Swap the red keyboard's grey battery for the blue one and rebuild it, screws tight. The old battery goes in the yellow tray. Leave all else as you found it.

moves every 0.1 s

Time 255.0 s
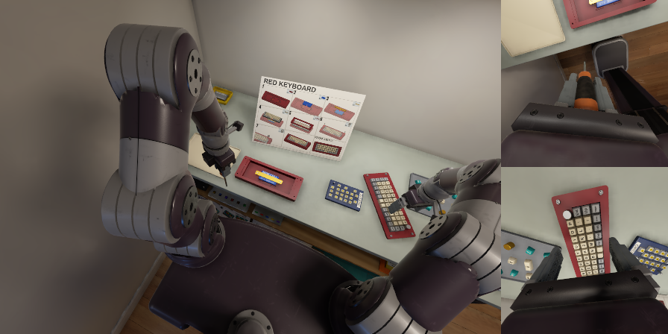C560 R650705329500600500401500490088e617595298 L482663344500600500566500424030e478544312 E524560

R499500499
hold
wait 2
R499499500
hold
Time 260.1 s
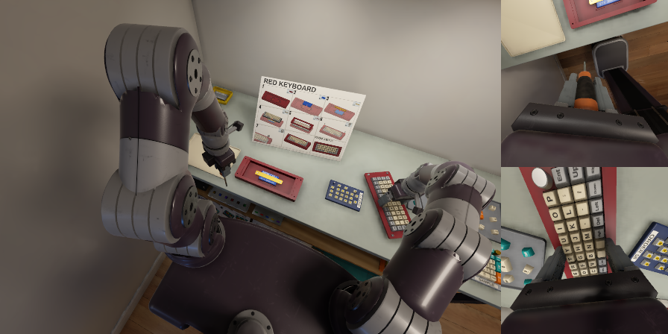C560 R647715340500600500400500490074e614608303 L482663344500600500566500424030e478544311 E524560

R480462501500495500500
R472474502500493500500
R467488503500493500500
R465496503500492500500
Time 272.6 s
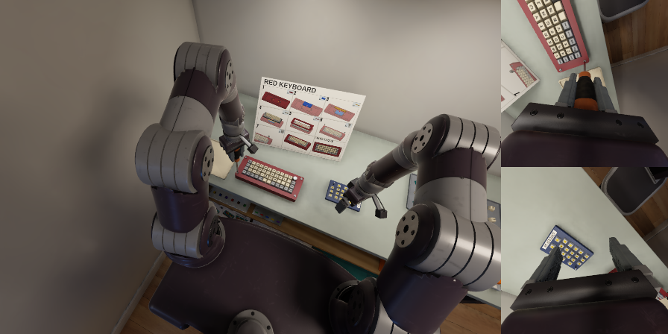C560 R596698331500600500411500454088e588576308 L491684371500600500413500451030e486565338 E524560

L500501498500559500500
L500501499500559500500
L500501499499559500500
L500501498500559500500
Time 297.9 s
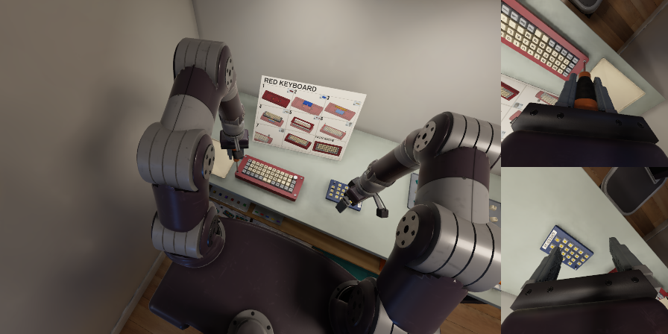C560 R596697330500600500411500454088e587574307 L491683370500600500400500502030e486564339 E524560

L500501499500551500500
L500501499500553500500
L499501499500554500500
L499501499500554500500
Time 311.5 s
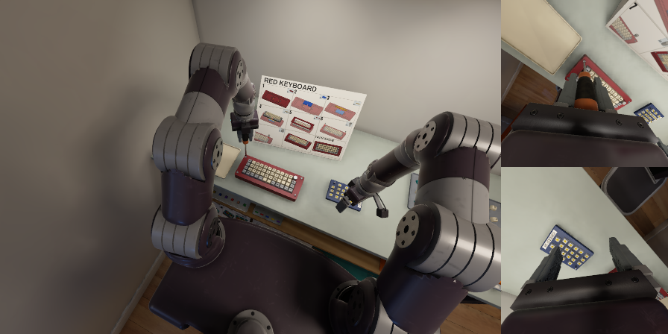C560 R596697330500600500411500454088e587574307 L499681389500600500597500524030e490571345 E524560

L500498498500445500500
L500499498500443501500
L500499499500443501500
L500499499500443500500
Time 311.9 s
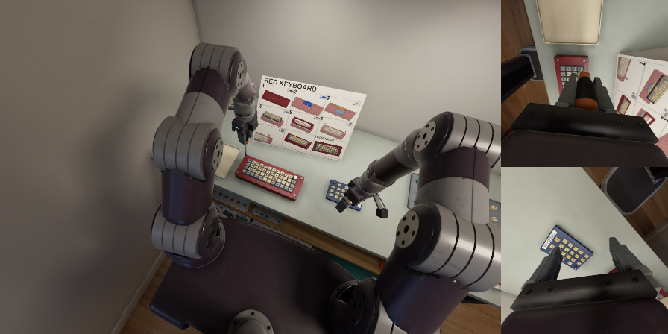C560 R596697330500600500411500454088e587574307 L499681389500600500544500590030e490571346 E524560

L500499499500443500500
L499499499500443500500
L500499499500443500500
L500499498500443500500
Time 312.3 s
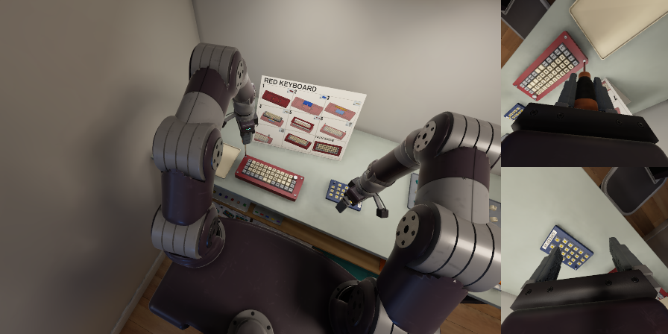C560 R596697330500600500411500454088e587574307 L499681389500600500460500592030e490571346 E524560

L500499498500443500500
L500498499500443500500
L500498499500443500500
L500499499500443500500
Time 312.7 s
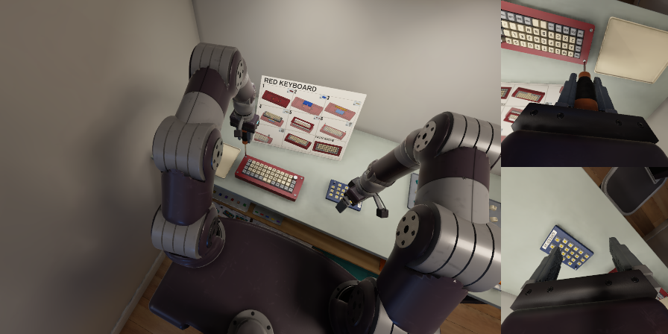C560 R596697330500600500411500454088e587574307 L499681389500600500404500528030e490570345 E524560

L500499499500443500500
L500499499500443500500
L500499499500443500500
L500499499500443500500
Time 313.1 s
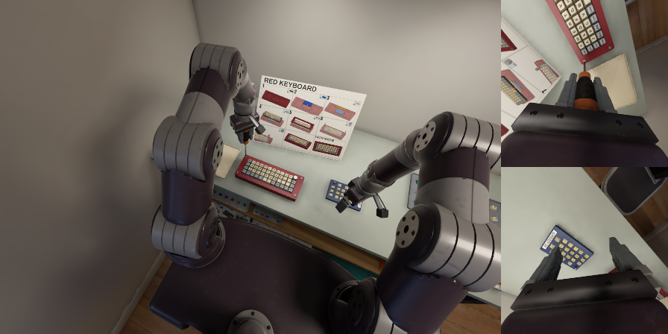C560 R596697330500600500411500454088e587574307 L499681389500600500417500444030e490571346 E524560

L500499499501443500500
L500499499501443500500
L500498499500443500500
L500499499500447500500
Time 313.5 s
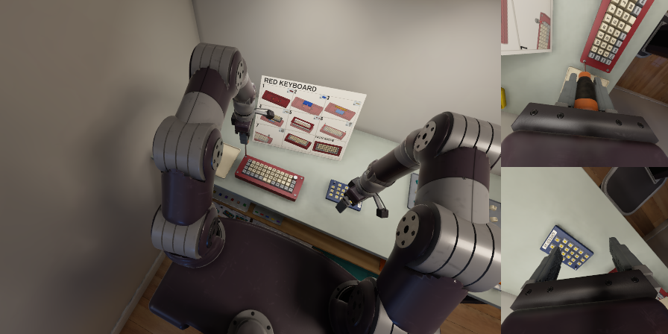C560 R596697330500600500411500454088e587574307 L499681390500600500488500401030e490571346 E524560

L500503499500467500500
L500507499500493500500
L500505499501523500500
L500502499501546500500
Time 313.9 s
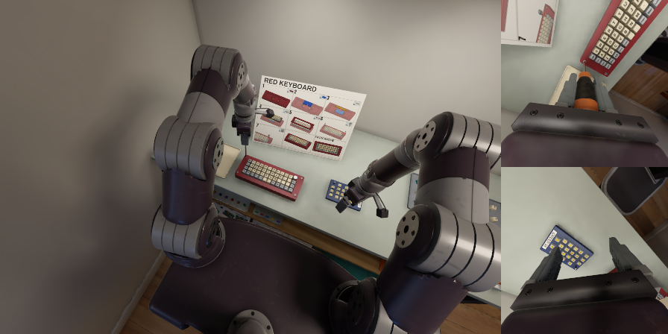C560 R596697330500600500411500454088e587574307 L499683390500600500483500402030e490572347 E524560

L500502499500556500500
L500502499500558500500
L499502499500558500500
L499502499500558500500
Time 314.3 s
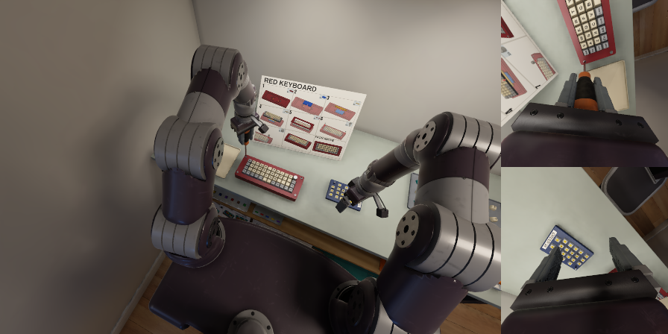C560 R596697331500600500411500454088e587574307 L499683390500600500414500449030e490572347 E524560

L499502499500558500500
L499502499501558500500
L499502499501558500500
L500502499500558500500
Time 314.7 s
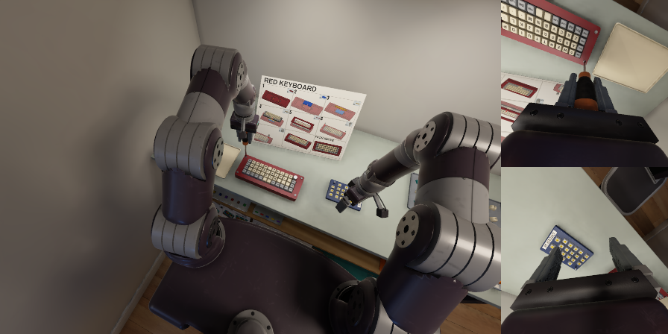C560 R596697331500600500411500454088e587574308 L499683390500600500406500533030e490572347 E524560

L500502499500558500500
L499502499501558500500
L499502499501558500500
L499502499501558500500
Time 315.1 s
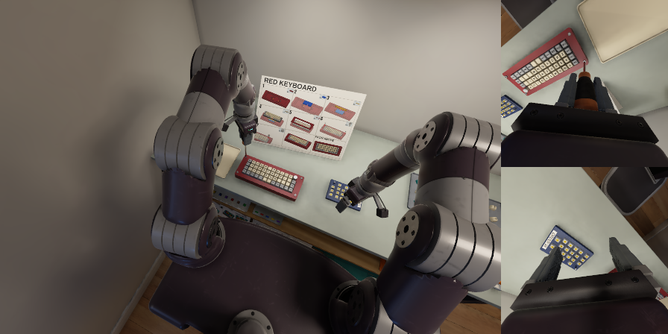C560 R596697331500600500411500454088e587574308 L499683390500600500465500594030e490572347 E524560

L500502499500558500500
L500502499500558500500
L499502499501558500500
L499502499501559499500
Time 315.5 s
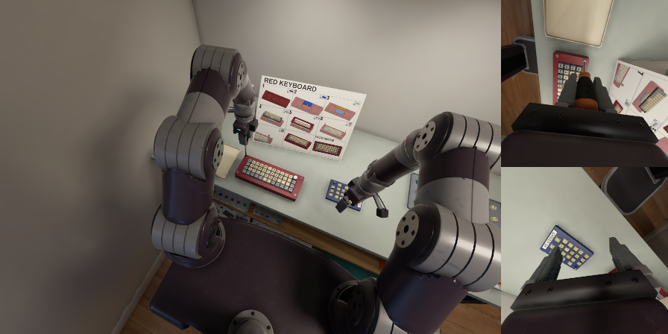C560 R596697331500600500411500454088e587574307 L499683390500600500549500587030e490572347 E524560

L499502499501558500500
L500502499501558500500
L500502500500558500500
L500502500500554500500
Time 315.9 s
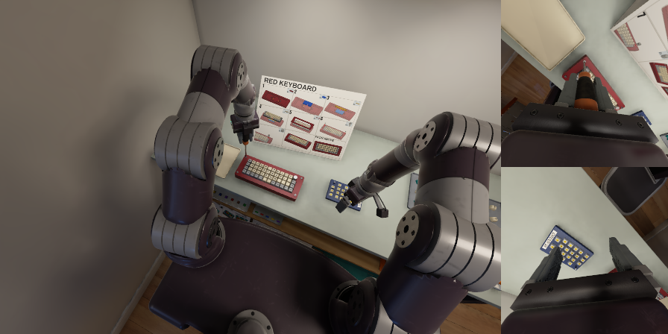C560 R596697331500600500411500454088e587574307 L499683390500600499598500519030e490572347 E524560

L500502499501534500500
hold
L499502499501503499500
hold
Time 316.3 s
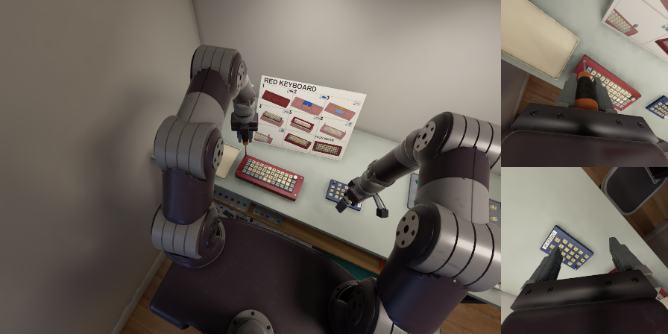C560 R596697331500600500411500454088e587574308 L499683390500600500600500499030e490572347 E524560

hold
L500497499
L500493499501496500500
L500493499500476500500
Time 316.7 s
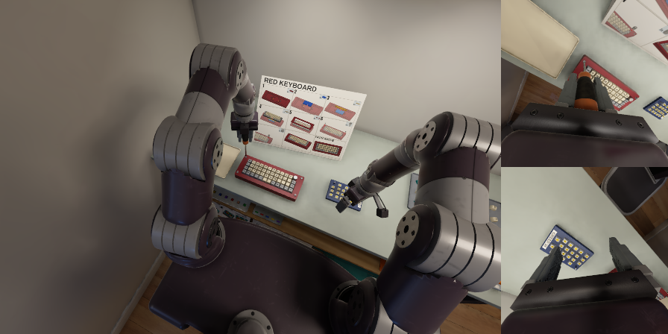C560 R596697330500600500411500454088e587574307 L499682390500600500600500507030e490571346 E524560

L500496498500455500500
L500499498500445500500
L500499499500443500500
L499499499500443500500
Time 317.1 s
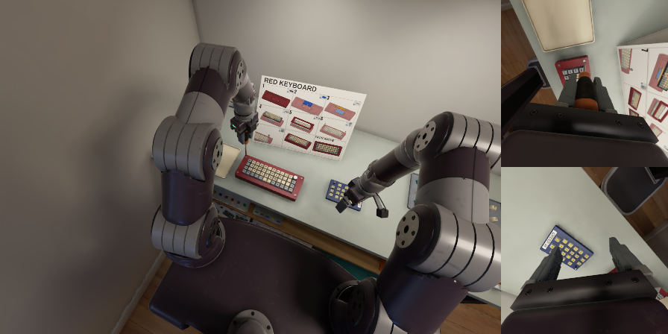C560 R596697330500600500411500454088e587574307 L499681390500600500562500578030e490571346 E524560

L500499499500444500500
L500499498499444500500
L500499498499443500500
L500499499500443500500
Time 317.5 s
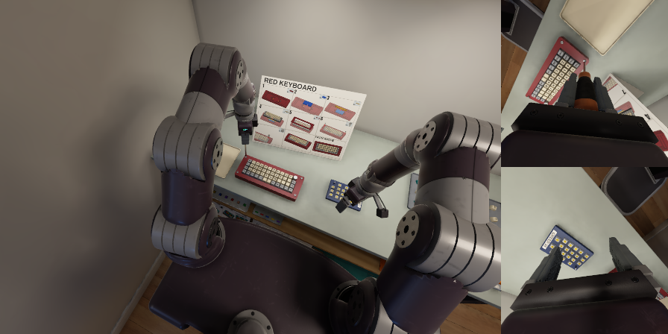C560 R596697330500600500411500454088e587574307 L499682389500600500481500598030e490571346 E524560

L500499499500443501500
L500499499500443500500
L500498499500443500500
L500498499500443500500
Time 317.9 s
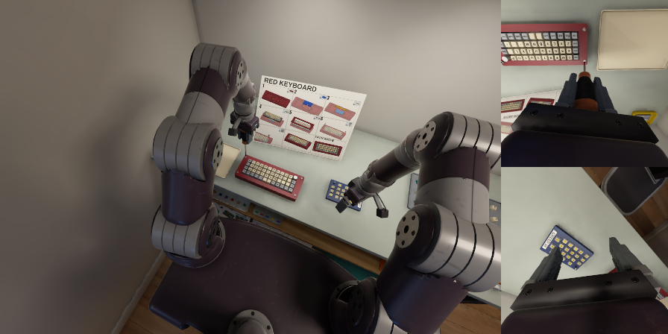C560 R596697330500600500411500454088e587574307 L499681389500600500412500548030e490571346 E524560

L500499499500443500500
L500499499500443500500
L500499499500443500500
L500499499500443500500
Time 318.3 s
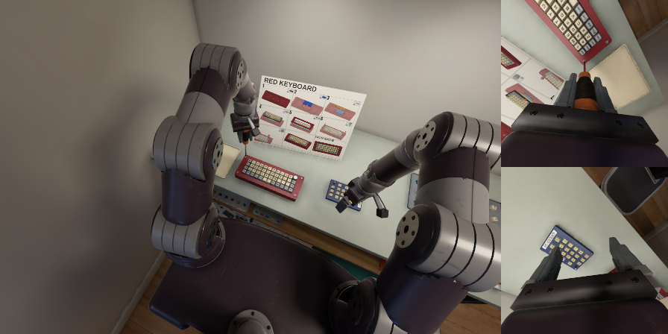C560 R596697330500600500411500454088e587574307 L499682389500600500407500464030e490571346 E524560

L500499499501443500500
L500499499501443500500
L500498499500443500500
L500498499500443500500
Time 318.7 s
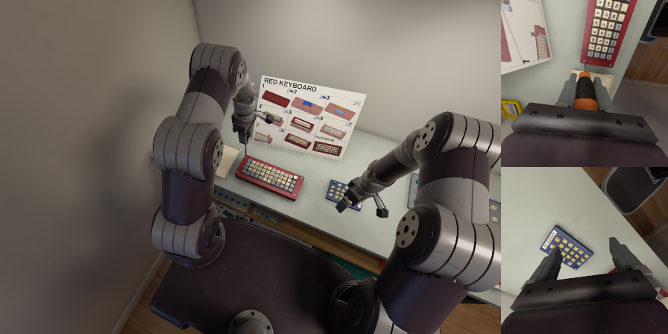C560 R596697330500600500411500454088e587574307 L499681390500600500468500405030e490571346 E524560

L500500499500447500500
L500504499500467500500
L500506499500493500500
L500504499501523500500
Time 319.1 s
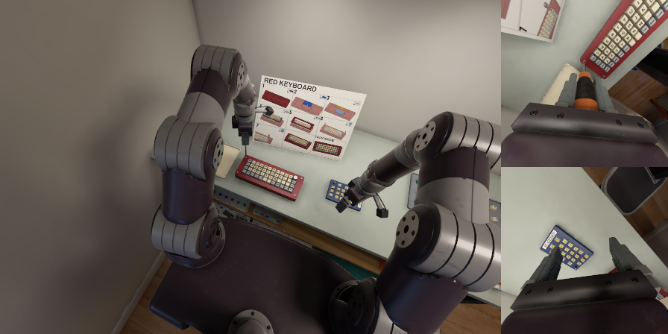C560 R596697330500600500411500454088e587574307 L499683390500600500500500400030e490572346 E524560

L500502499501546500500
L500502499500555500500
L500502499500557500500
L499502499500558500500
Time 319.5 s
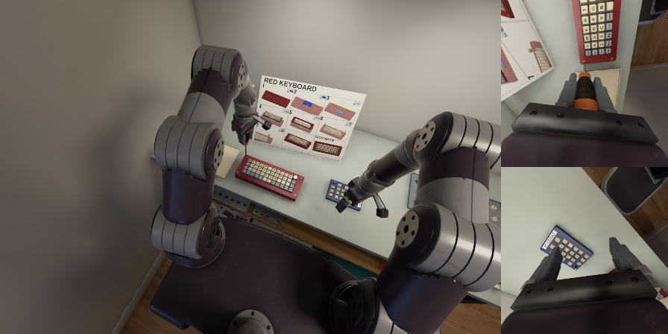C560 R596697331500600500411500454088e587574307 L499683390500600500427500432030e490572347 E524560

L499502499500558499500
L499502499500558500500
L500502498501558500500
L500502498501558500500
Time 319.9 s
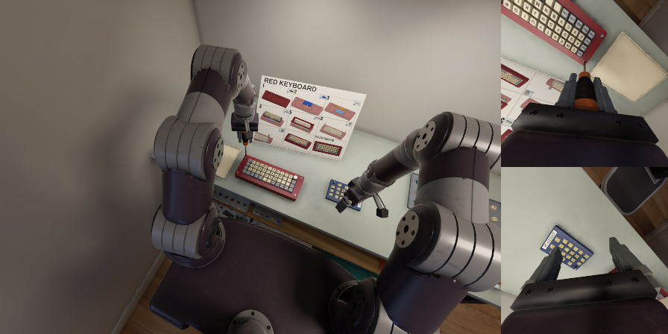C560 R596697331500600500411500454088e587574307 L499683390500600500401500512030e490572347 E524560

L500502499500559500500
L499502499500559500500
L499502499500558500500
L499502499501558500500
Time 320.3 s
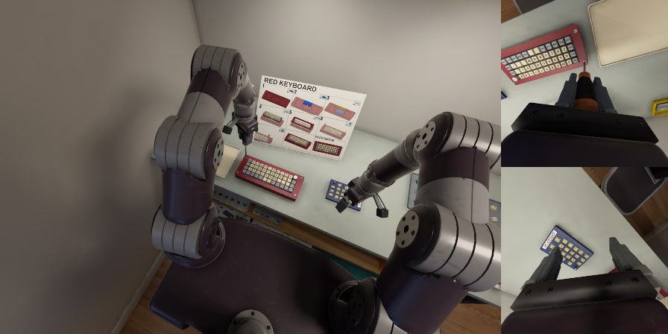C560 R596697331500600500411500454088e587574307 L499683390500600500446500584030e490572347 E524560

L499502499501558500500
L499502499500558500500
L500502499500558500500
L500502499501558500500
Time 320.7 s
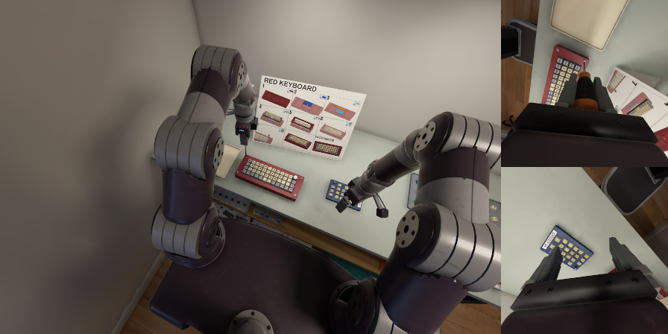C560 R596697330500600500411500454088e587574307 L499683390500600500529501596030e490572347 E524560

L499502499501558500500
L499502499501558499500
L500502499500558500500
L500502499500558500500
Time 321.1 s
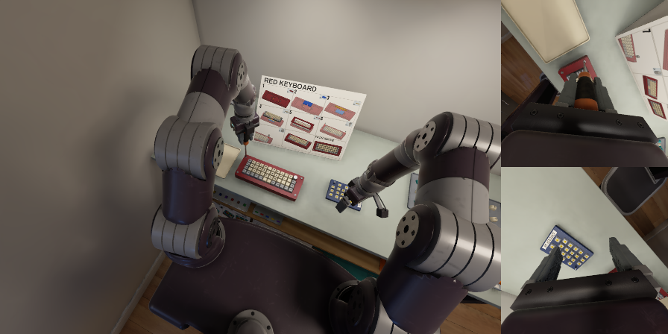C560 R596697331500600500411500454088e588574307 L499683390500600500592501539030e490572347 E524560

L500502499500554500500
L499502499501534499500
hold
L500502499501503500500
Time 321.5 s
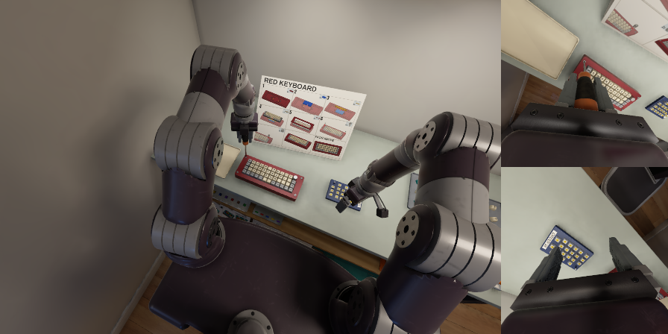C560 R596697331500600500411500454088e588574308 L499683390500600500600500500030e490572347 E524560

hold
hold
L499497499
L499493499500496499500
